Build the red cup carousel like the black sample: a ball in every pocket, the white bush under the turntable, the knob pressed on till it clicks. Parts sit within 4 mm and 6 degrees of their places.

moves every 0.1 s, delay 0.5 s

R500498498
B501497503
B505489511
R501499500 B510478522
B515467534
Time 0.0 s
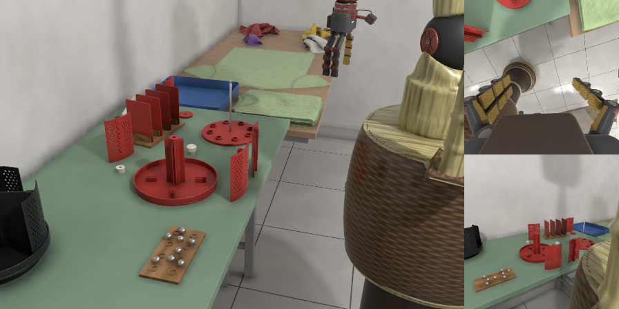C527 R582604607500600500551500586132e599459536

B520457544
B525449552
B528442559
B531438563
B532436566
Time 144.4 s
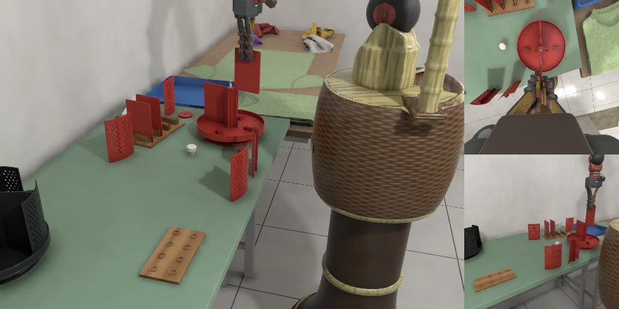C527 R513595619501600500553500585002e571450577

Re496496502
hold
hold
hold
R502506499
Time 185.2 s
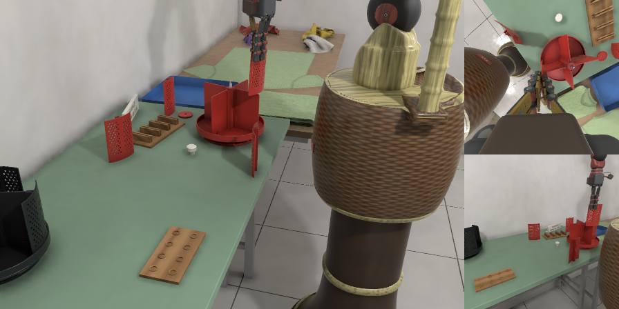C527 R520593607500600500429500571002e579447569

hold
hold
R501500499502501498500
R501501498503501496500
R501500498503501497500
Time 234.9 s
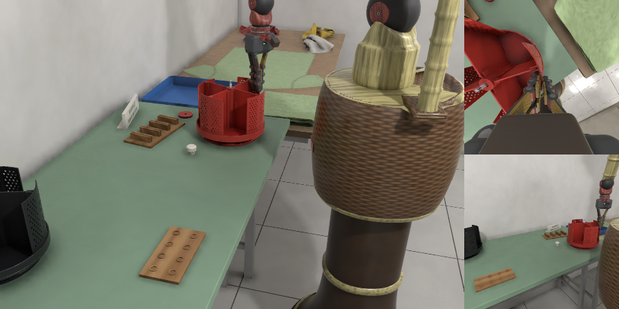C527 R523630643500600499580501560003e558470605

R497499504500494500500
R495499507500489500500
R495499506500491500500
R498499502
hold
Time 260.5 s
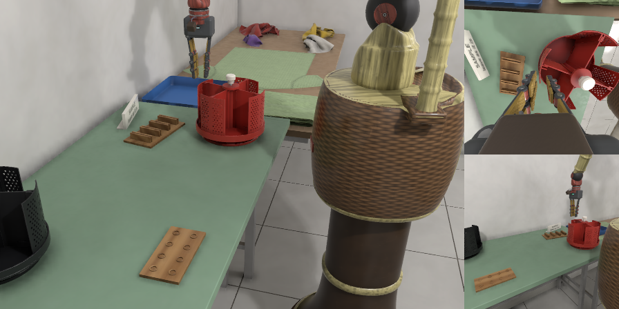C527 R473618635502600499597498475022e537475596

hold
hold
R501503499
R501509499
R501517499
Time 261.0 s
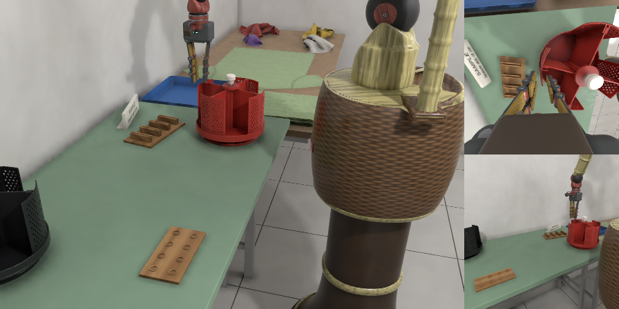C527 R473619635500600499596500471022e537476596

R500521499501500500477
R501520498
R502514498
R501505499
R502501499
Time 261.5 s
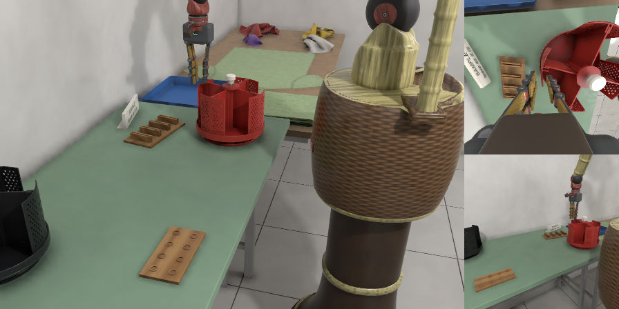C527 R473622635500600499596499471022e536478597

hold
hold
hold
hold
hold
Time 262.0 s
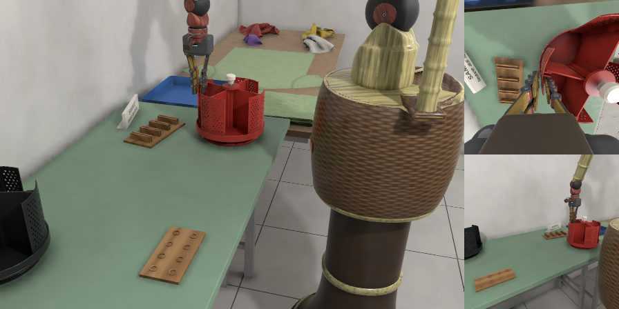C527 R473630635501600500596499471003e533482599

hold
R501493499
R501487499
R501475499
R502465498
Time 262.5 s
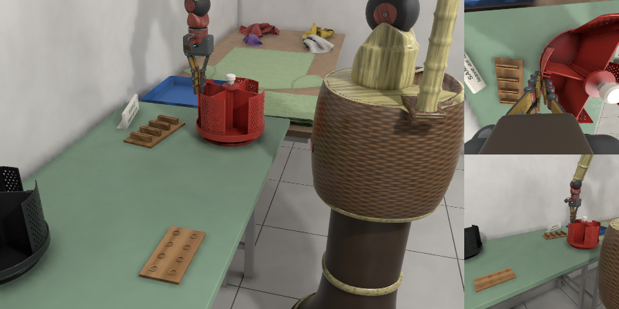C527 R473630635501600500596499471002e533482599

R501453499
R501446499
R500444499
R501448499
R501459499499500499500
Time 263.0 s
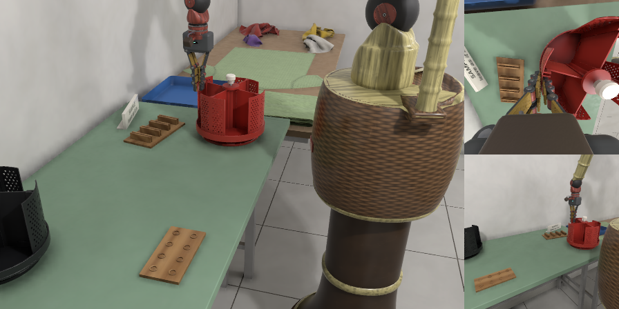C527 R473622635500600500596500471002e536477596

R500469500499501499500
R501482503500504499500
R501491506500506500500
R502497504500505500500
hold
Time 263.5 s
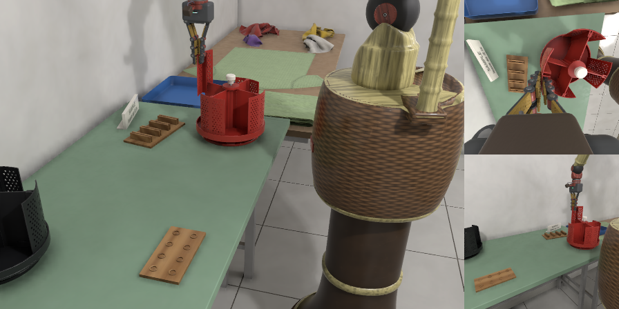C527 R473597635500600500596500471002e545465591

hold
hold
hold
R503499500
R504500501
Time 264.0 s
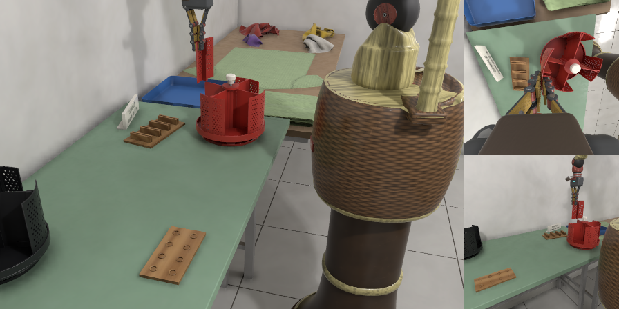C527 R473593637501600499594499465002e547464591

R504500500
hold
hold
hold
hold
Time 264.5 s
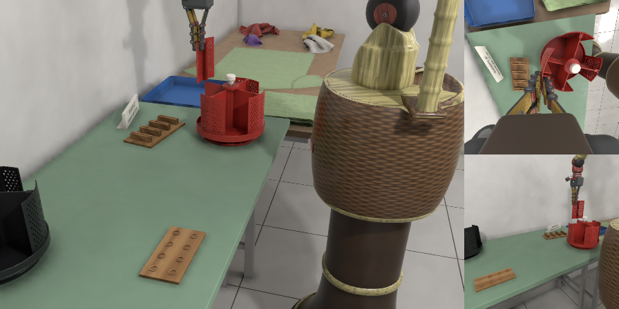C527 R474593637501600500594499465002e547464591

R501502499
R501506500
hold
R501502499
hold
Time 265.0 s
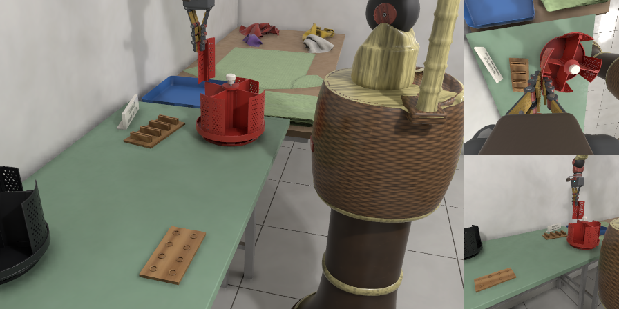C527 R474594637501600500594499465002e547464591

hold
hold
R502498499500502500500
R502494499500503500500
R502494499
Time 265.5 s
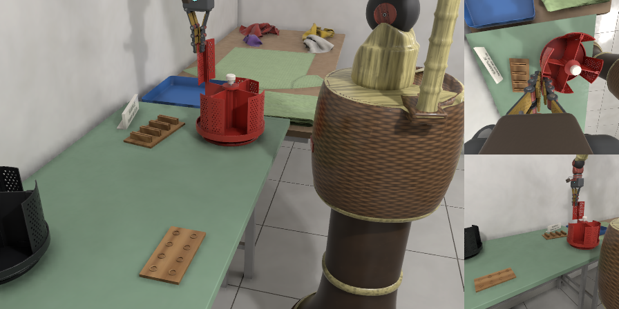C527 R474595637501600500594499465002e546465591

R501495499500501500500
hold
hold
hold
R500499498
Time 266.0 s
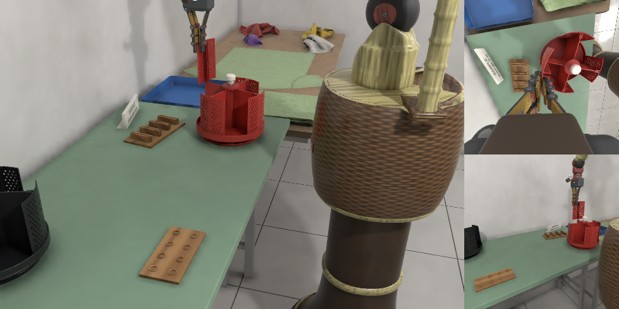C527 R474594637501600500593499463002e547464591

R499499497
hold
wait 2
R501502499
R501504499
R501504498
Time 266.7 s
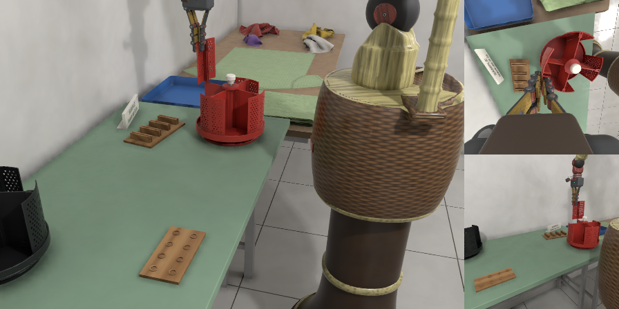C527 R473594637501600500593499462002e546465591

hold
hold
hold
hold
R501505500
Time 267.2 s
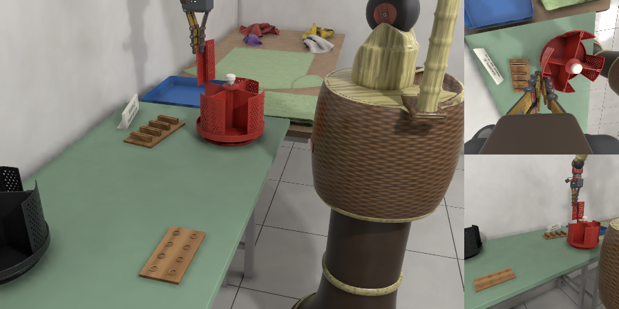C527 R473596637501600500593499462002e545465591

R501514500
R502523499
R502527499500499501500
R503534499
R503540499499499501500
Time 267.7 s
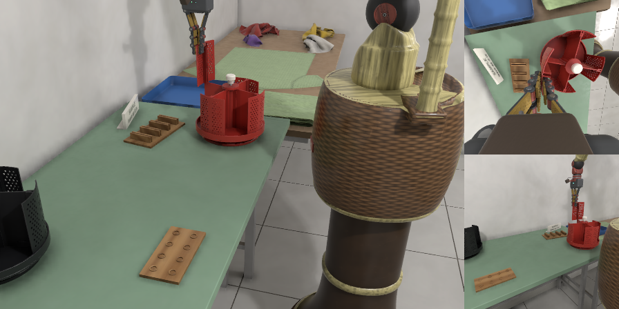C527 R473596637501600500593499462002e545466592

R502538500
R502532499
R501523499
R501515498
R502507498
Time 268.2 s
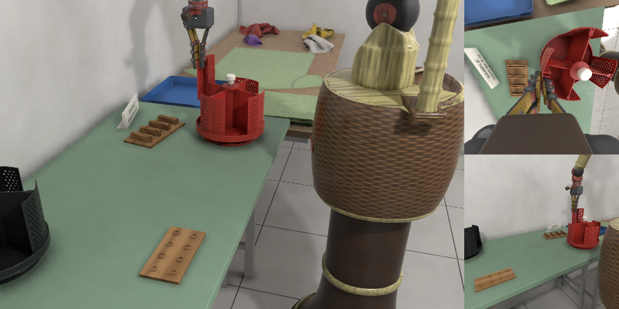C527 R474612637500600499593499463002e540473596

hold
hold
hold
hold
R500506499
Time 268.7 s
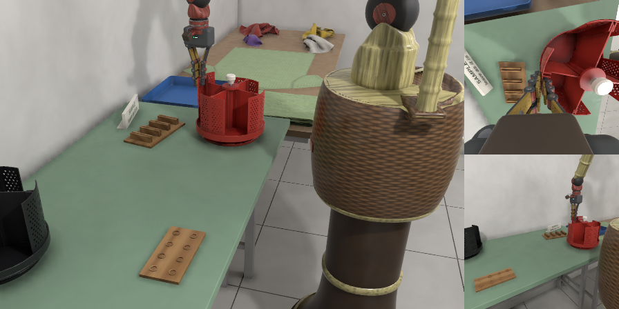C527 R474625637500600498593499464002e535479599

R500513499
R500513499
R500507499
hold
hold
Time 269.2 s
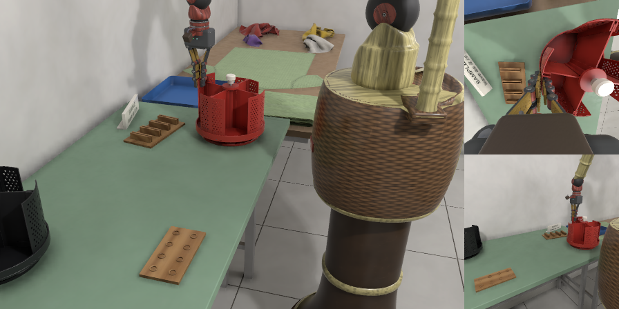C527 R474625637500600498593500464002e535480599

hold
hold
hold
Re495499502
hold
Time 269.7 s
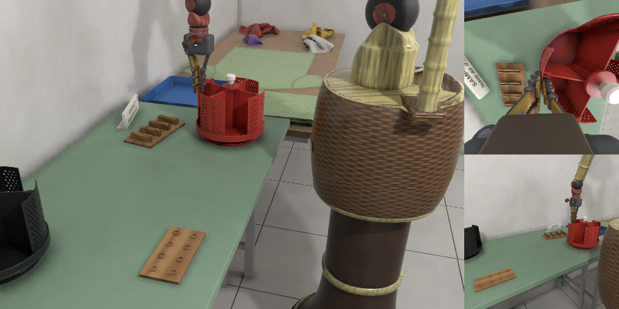C527 R474630637500600498593499464002e534482600

hold
R500498496500497500500
R499498493500494500500
hold
R501498497500498501500
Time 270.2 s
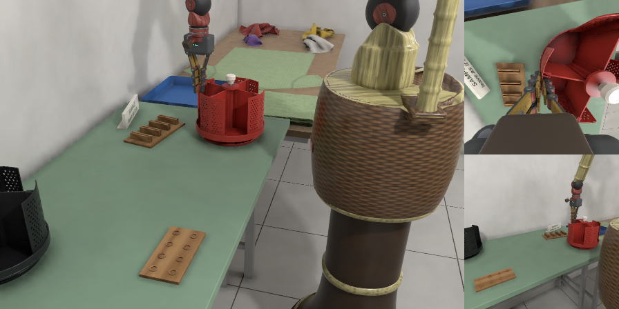C527 R473630637500600498593499464002e533482600

hold
hold
R501498499
R501498498500500500510
hold
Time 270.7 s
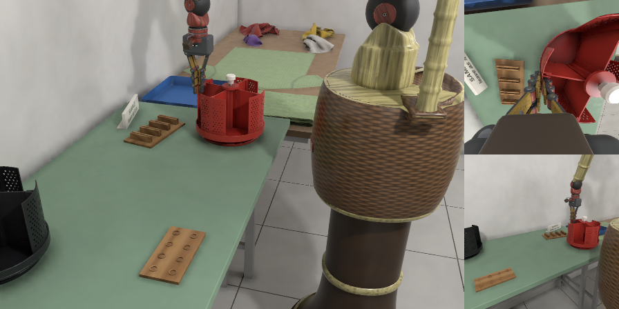C527 R473630636500600499595500469002e533482600

hold
R501498499
hold
hold
hold
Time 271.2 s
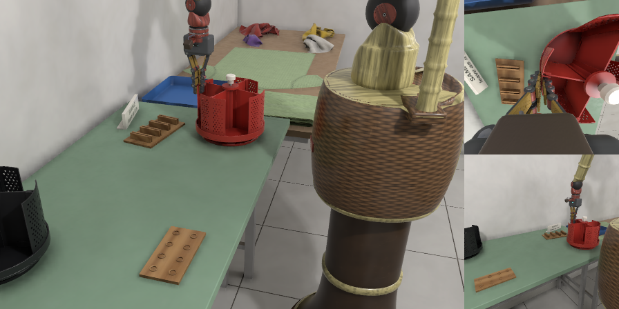C527 R473630636500600499595500469002e533482600

hold
R501495499
R501489499
R501478499
R501465499
